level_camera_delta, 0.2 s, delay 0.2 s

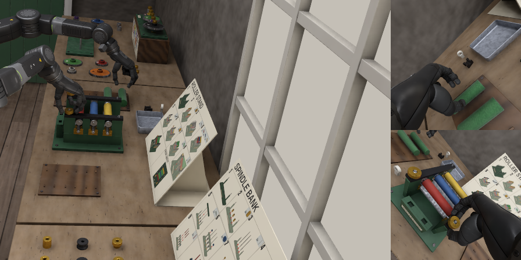R -316 780 1585, 1 100 -1, 87 -1 50, 33, tips 14 22 124, 24 70 125, 6 70 126, -10 40 66, -21 39 59. L -178 824 1992, -1 100 0, -100 -1 0, 36, tips 15 -21 124, 24 -72 125, 7 -72 125, -9 -40 66, -21 -39 59. Base. Camera 918, 7 45 89, 99 -15 0

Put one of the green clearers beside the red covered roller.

R500500500500500500501t500500500i500500500m500500500r500500500l500500500 L507528509500482499501t500500500i500500500m499499500r500500500l500500500 B500500500
